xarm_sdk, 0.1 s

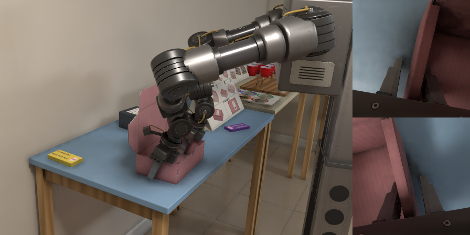R 440 -33 19, 35 -13 -93, -24 -97 5, 28. L 496 196 19, 37 -3 -93, -22 -98 -5, 28. Base. Camera 203 1336 629, 18 -93 -33, -98 -21 5
right.set_servo_cartesian([439.7, -32.6, 19.2, 176.9, -21.6, -12.7])
right.set_gripper_position(215)
left.set_servo_cartesian([495.7, 195.8, 19.4, -176.9, -21.8, -13.6])
left.set_gripper_position(220)
base.move(0.0, 0.0, 0.0)

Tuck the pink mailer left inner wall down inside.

right.set_servo_cartesian([436.9, -27.5, 38.8, 179.9, -23.8, -13.6])
left.set_servo_cartesian([493.4, 194.7, 37.3, -179.7, -23.9, -13.1])
